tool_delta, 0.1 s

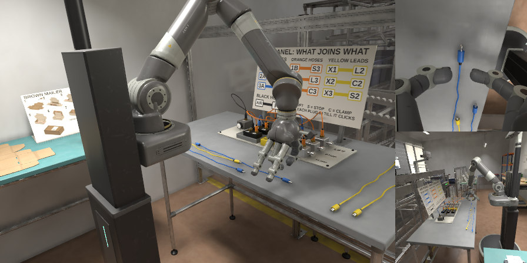R 266 461 897, -1 100 -1, -78 -2 -63, 26, tips 0 -26 158, 30 124 157, 0 24 160, -30 125 157. Base. Camera 521, -3 32 95, 100 8 0

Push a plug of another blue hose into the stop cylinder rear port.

R500500509500500501502t500498500i500500500m500502500 B500500500
